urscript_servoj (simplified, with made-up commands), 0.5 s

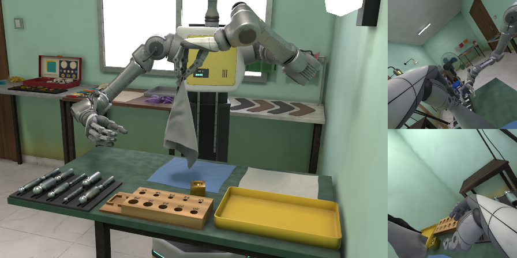R joints -4 46 3 119 77 -31 54, 589 -333 940, 32 92 -22, 94 -33 1, 54, tips 13 16 134, 25 86 136, 7 86 135, -11 86 131. L joints 77 26 -37 82 113 -71 -38, 624 -125 1146, -10 -42 -90, 24 87 -43, 0, tips 17 -41 135, 25 -50 134, 7 -53 137, -11 -52 132. Torso joints 698. Base. Camera 1780 -116 1303, -96 3 -28, 2 100 2
right: servoj([-0.0670, 0.7960, 0.0448, 2.0741, 1.3479, -0.5462, 0.9465])
right: rq_move(123)
right: set_thumb([0.013, 0.016, 0.134])
right: set_index([0.025, 0.086, 0.136])
right: set_middle([0.007, 0.086, 0.135])
right: set_ring([-0.011, 0.086, 0.131])
left: servoj([1.3453, 0.4504, -0.6461, 1.4370, 1.9678, -1.2406, -0.6660])
left: rq_move(255)
left: set_thumb([0.017, -0.041, 0.135])
left: set_index([0.025, -0.050, 0.134])
left: set_middle([0.007, -0.053, 0.137])
left: set_ring([-0.011, -0.052, 0.132])
set_torso([0.698])
set_base([0.000, 0.000, 0.0000])

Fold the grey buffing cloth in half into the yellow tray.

right: servoj([-0.0627, 0.7877, 0.0434, 2.0508, 1.4484, -0.5315, 0.8761])
right: set_thumb([0.013, 0.015, 0.134])
right: set_index([0.025, 0.086, 0.135])
left: servoj([1.3886, 0.3992, -0.6184, 1.2932, 2.0425, -1.3898, -0.7988])
left: set_thumb([0.019, -0.057, 0.131])
left: set_index([0.023, -0.045, 0.132])
left: set_middle([0.006, -0.047, 0.134])
